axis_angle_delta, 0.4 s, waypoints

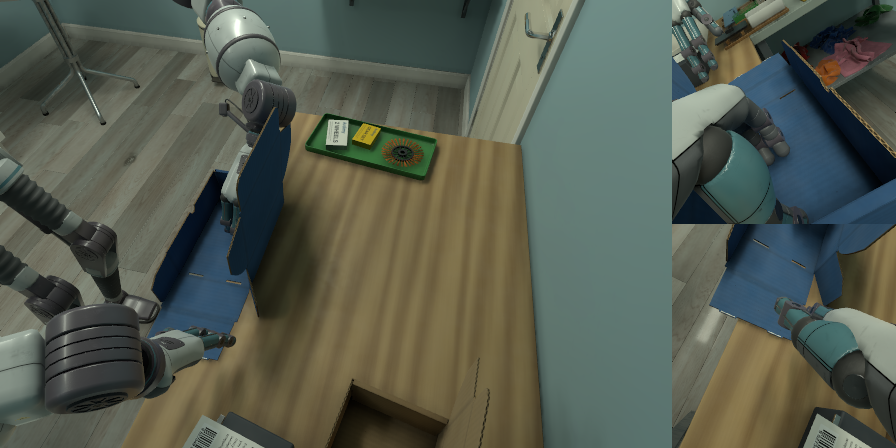R 699 -357 888, -6 -39 -92, 15 90 -40, 36, tips 77 127 91, 37 176 120, 6 189 126. L 644 55 824, -9 -2 -100, 3 100 -3, 61, tips 21 -17 153, 29 -98 154, 6 -99 155. Base. Camera 972 -471 1529, -14 61 -78, 97 23 0

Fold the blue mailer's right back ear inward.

right position: 7.6 3.1 -1.5; rotation: -0.10 0.07 0.99 4.1; gripper: 3.5; thumb: -0.6 0.2 0.1; index: 0.0 0.0 -0.1; middle: 0.0 0.1 -0.1
left position: -0.3 0.1 -1.2; rotation: -0.30 0.95 -0.08 1.1; gripper: 4.6; thumb: 0.2 -0.6 0.0; index: 0.0 0.0 0.0; middle: 0.0 0.1 0.0
base: 0.0 0.0 0.0
